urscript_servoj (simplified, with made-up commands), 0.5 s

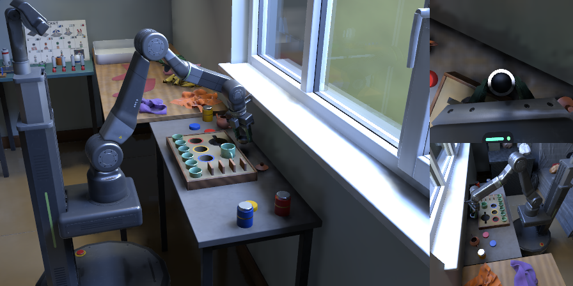R joints -10 35 79 7 50 -23, 633 56 798, 26 14 -96, 49 -87 0, 58. Torso joints 253. Base. Camera 4 -1598 1584, 26 87 -42, 96 -29 0
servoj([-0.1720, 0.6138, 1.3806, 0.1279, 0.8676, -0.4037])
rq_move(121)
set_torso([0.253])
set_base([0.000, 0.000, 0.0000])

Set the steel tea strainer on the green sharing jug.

servoj([-0.0584, 0.4096, 1.4987, 0.1566, 0.9687, -0.5198])
rq_move(148)
set_base([0.000, 0.000, 0.0001])
